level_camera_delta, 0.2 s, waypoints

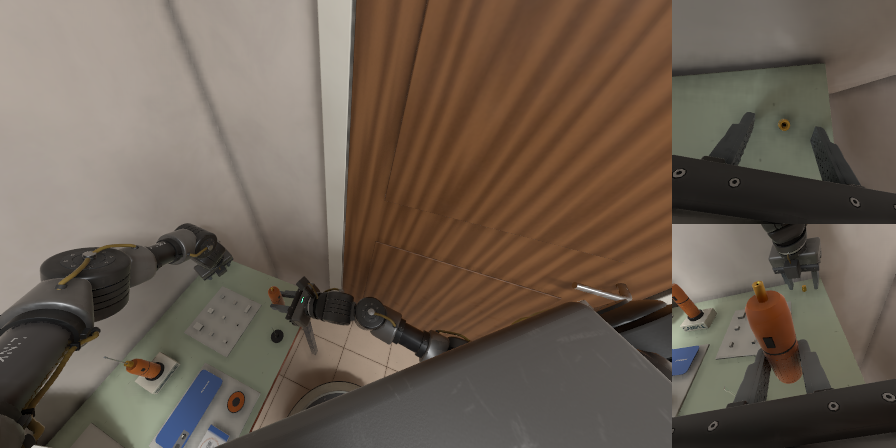R -175 662 277, -87 41 27, 29 0 96, 31. L -442 748 430, -30 92 26, 65 0 76, 64. Base. Camera 773, 0 75 66, 100 0 0

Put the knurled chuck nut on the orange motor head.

R500500500500500500469 L498505502500500500500 B500500500
